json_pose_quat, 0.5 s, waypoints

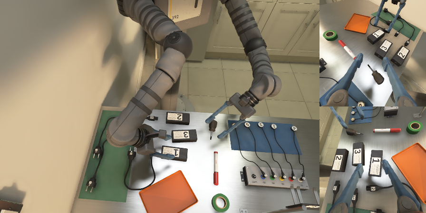R 606 -318 73, 15 60 -78, 95 -30 -4, 64. L 616 -105 88, 8 -76 -64, -99 -11 1, 64. Camera 854 -462 814, -50 22 -84, 41 91 0
{"right": {"position": [0.606, -0.318, 0.073], "rotation": [0.211, -0.766, -0.553, -0.253], "gripper": 0.064}, "left": {"position": [0.616, -0.105, 0.088], "rotation": [0.284, 0.676, -0.605, 0.312], "gripper": 0.064}}

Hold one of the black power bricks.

{"right": {"position": [0.614, -0.308, 0.063], "rotation": [0.199, -0.788, -0.503, -0.295]}}
